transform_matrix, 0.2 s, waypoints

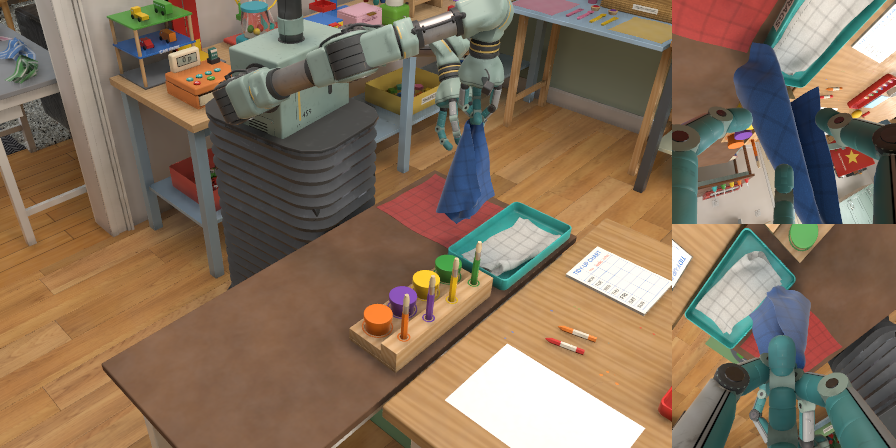R 556 -14 359, 0 0 -100, -99 -12 0, 15, tips 0 3 141, -16 1 132, 22 -15 128. L 483 75 247, 50 -40 -76, 62 78 0, 60, tips 0 38 146, 33 -19 147, -33 -19 147. Base. Camera 1139 -1188 1009, -52 62 -59, 77 63 -1
right matrix: 0.124 -0.992 -0.001 0.556 -0.992 -0.124 -0.001 -0.014 0.001 0.001 -1.000 0.359; gripper: 0.015; thumb: 0.000 0.003 0.141; index: -0.016 0.001 0.132; middle: 0.022 -0.015 0.128
left matrix: -0.600 0.620 0.505 0.483 0.473 0.784 -0.401 0.075 -0.645 -0.002 -0.764 0.247; gripper: 0.060; thumb: 0.000 0.038 0.146; index: 0.033 -0.019 0.147; middle: -0.033 -0.019 0.147
base: 0.000 0.000 0.000

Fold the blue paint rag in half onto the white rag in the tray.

right matrix: 0.124 -0.992 -0.001 0.556 -0.992 -0.124 -0.001 -0.014 0.000 0.001 -1.000 0.359; gripper: 0.017; thumb: 0.000 0.010 0.136; index: -0.012 -0.007 0.132; middle: 0.021 -0.012 0.130
left matrix: -0.600 0.620 0.505 0.483 0.473 0.784 -0.401 0.076 -0.645 -0.002 -0.764 0.247; thumb: 0.000 0.038 0.147; middle: -0.034 -0.018 0.147
